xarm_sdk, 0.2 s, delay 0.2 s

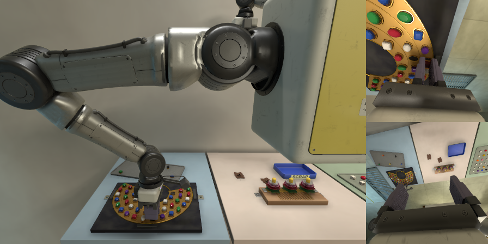R 525 46 569, 0 0 -100, 0 -100 0, 94. L 151 398 43, 0 0 -100, -99 11 0, 13. Camera -340 317 456, 97 -2 -25, -2 -100 1
right.set_servo_cartesian([525.2, 45.6, 569.0, -180.0, 0.0, 0.0])
right.set_gripper_position(850)
left.set_servo_cartesian([151.5, 398.0, 42.6, 180.0, -0.1, -96.3])
left.set_gripper_position(114)

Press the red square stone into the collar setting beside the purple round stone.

left.set_servo_cartesian([151.6, 398.2, 34.2, 180.0, -0.1, -96.3])
left.set_gripper_position(249)
